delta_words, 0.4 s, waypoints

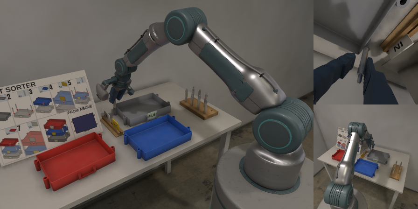R -223 594 1091, -36 87 34, -67 1 -74, 25. Camera 1465, 0 49 87, 100 0 0

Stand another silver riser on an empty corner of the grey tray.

R right 31 up 71 near 27 tipaway 0
